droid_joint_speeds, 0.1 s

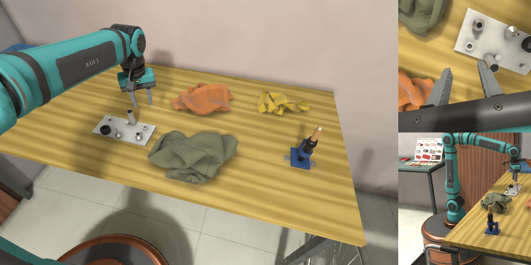R joints 10 -3 107 0 76 -33, 609 -98 138, -1 -1 -100, -39 92 0, 41. Base. Camera 39 -353 653, 66 6 -75, 10 -100 1

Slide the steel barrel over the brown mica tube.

[-0.30, 0.05, 0.08, 0.00, -0.13, 0.30, 0.62, 0.000, 0.000, 0.00]
